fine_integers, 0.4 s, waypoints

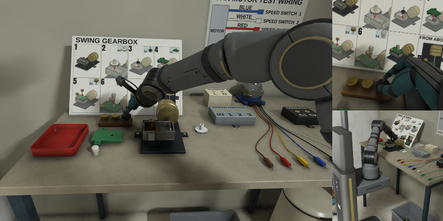R 551 400 897, 16 60 -79, 96 -27 -1, 8, tips 13 25 104, 13 53 106, 6 37 54. Base. Camera -33 319 1179, 90 -8 -42, -7 -100 4
55073,40018,89693,-21073,-15920,-7132,790,1273,2469,10437,1325,5295,10557,564,3742,5414,0,0,0

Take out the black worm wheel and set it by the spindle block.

55070,40042,89205,-21071,-15919,-7135,0,1341,2967,10325,1383,4736,10381,563,3745,5432,18,24,5
